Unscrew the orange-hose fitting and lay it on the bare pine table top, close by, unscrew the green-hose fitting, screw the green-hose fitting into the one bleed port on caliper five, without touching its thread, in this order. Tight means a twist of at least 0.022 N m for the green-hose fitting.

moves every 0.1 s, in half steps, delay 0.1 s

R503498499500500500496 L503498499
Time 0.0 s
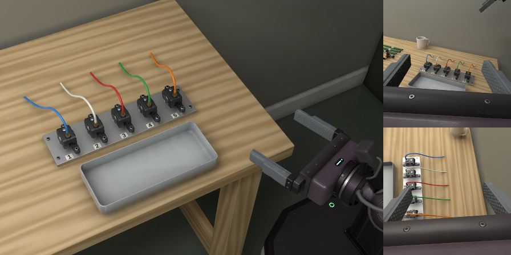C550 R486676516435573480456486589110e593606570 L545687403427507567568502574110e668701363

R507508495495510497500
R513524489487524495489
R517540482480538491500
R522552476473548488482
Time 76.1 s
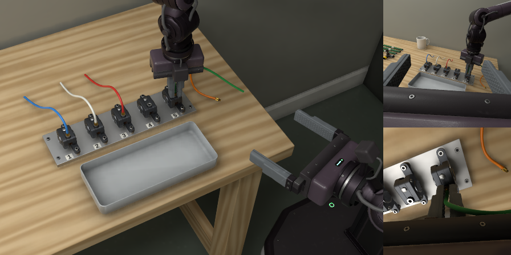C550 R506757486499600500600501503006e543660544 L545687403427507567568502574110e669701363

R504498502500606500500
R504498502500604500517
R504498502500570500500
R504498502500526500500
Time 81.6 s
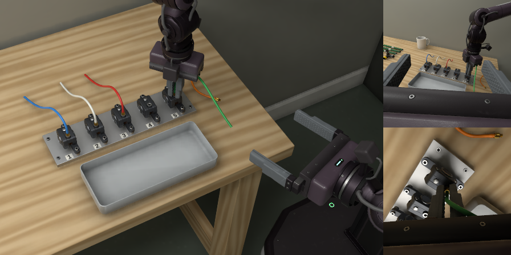C550 R506757486500600500593500463007e543660544 L545687403427507567568502574110e669701363

R504498502500500500500
hold
hold
hold
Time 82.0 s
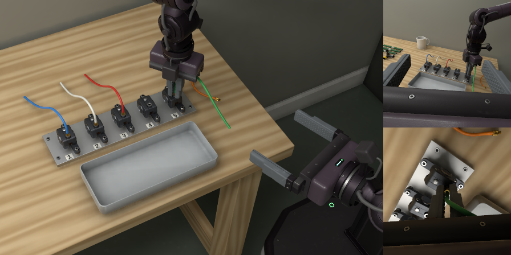C550 R506757486500600500593500462007e543660544 L545687403427507567568502574110e669701363

hold
hold
R503498499
hold
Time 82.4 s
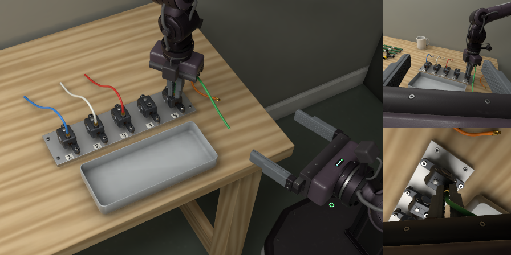C550 R506757486500600500593500462007e543660544 L545687403427507567568502574110e669701363

hold
R503498499500504500500
R503498499500516500500
R503498499500526500500
R503498499500530500500
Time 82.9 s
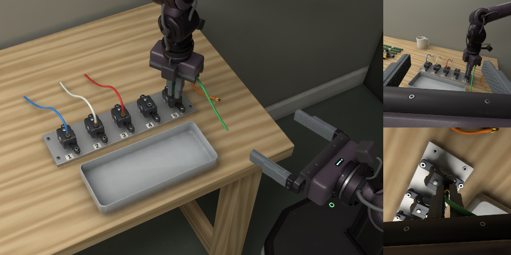C550 R506757486500600500588500452007e543661544 L545687403427507567568502574110e669701363

R503498499500530500500
R503498499500530500500
R503498499500528500500
R503498499500528500500
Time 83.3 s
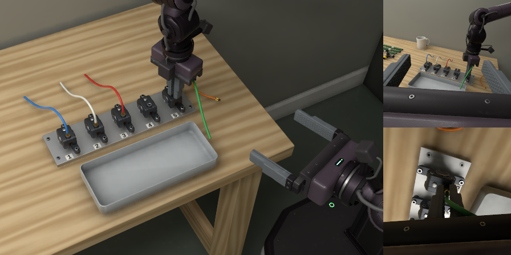C550 R506757486500600500574500433007e543662544 L545687403427507567568502574110e669701363

R503498499500530500500
R503498499500530500500
R503498499500530500500
R503498499500530500500
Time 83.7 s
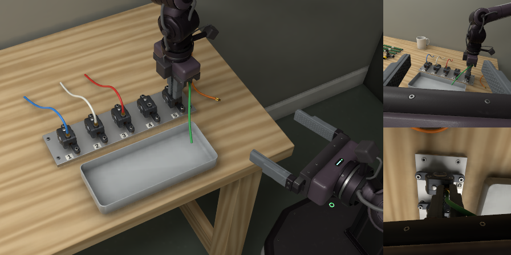C550 R506757486500600500557500418007e544662544 L545687403427507567568502574110e669701363

R503498499500530500500
R503498499500530500500
R503498499499528502500
R503498499499526502500
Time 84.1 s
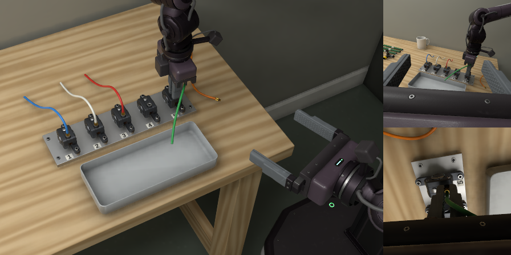C550 R506757486500600500537500407007e544663544 L545687403427507567568502574110e669701363

R503498499500518500500
R503498499500512500500
R503498499500510500500
R503498499500498500500
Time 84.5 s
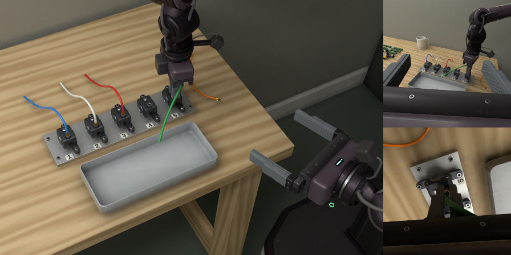C550 R506757486500600500526500403007e544663544 L545687403427507567568502574110e669701363

hold
hold
hold
hold
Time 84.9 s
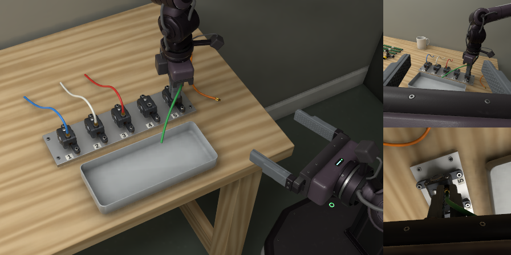C550 R506757486500600500528500404007e544663544 L545687403427507567568502574110e669701363

R503498499500500500510
R503498499500500500507
hold
hold
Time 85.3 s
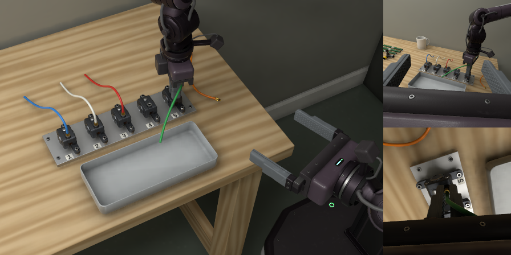C550 R506757486500600500528500404017e544663544 L545687403427507567568502574110e669701363

hold
hold
hold
hold
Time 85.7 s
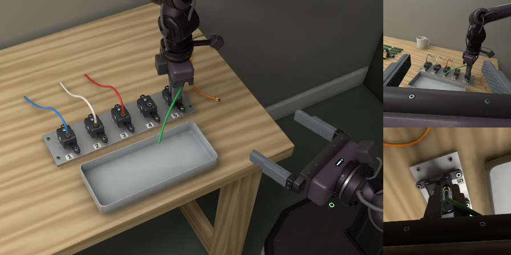C550 R506757486500600500528500404014e544663544 L545687403426507567568502574110e669701363

R502498501500482500500
R502498501500436500500
R504498502500398500500
R504498500500384500500
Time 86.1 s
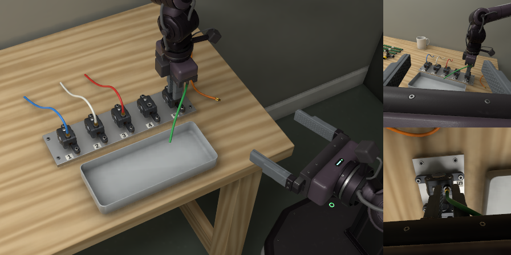C550 R506757486500600500567500425014e544663544 L545687403427507567568502574110e669701363

R503498499502402501500
R502498501502448501500
hold
hold
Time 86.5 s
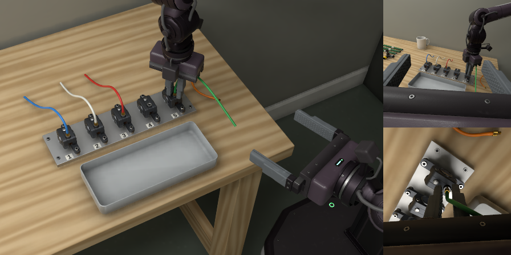C550 R506757486500600501593501463014e543662544 L545687403427507567568502574110e669701363

hold
hold
R503498499500500500486
hold
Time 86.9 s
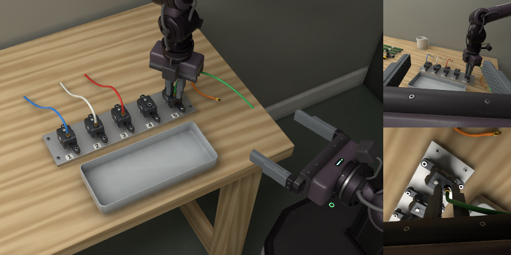C550 R506757486500600501593501462014e543662544 L545687403427507567568502574110e669701363

hold
R502498501
hold
hold
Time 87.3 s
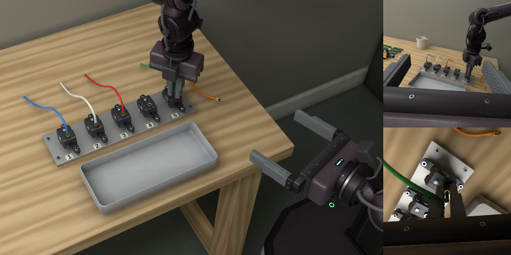C550 R506757486500600501593500462007e543662544 L545687403427507567568502574110e669701363

hold
hold
hold
hold
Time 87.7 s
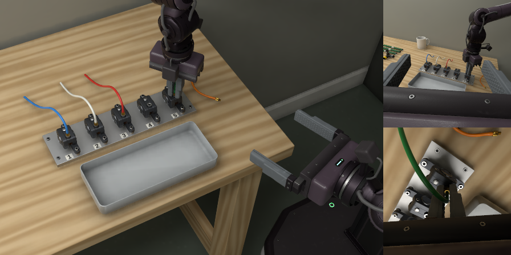C550 R506757486500600501593500462007e543662544 L545687403427507567568502574110e669701363

hold
hold
hold
hold
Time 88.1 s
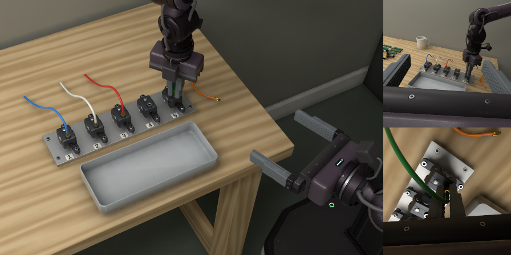C550 R506757486500600501593500462007e543662544 L545687403427507567568502574110e669701363

hold
R502498501499504502500
R502498501499510502500
R502498501500516500500
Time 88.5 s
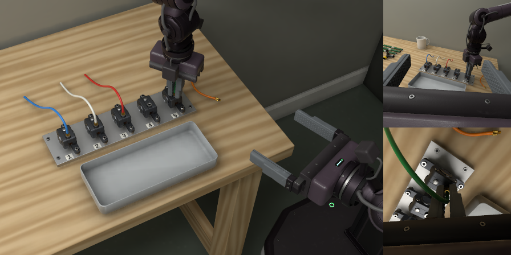C550 R506757486499600500591501459007e544662544 L545687403427507567568502574110e669701363

R503498499500518500500
R503498499500518500500
R503498499500518500500
R503498499500518500500
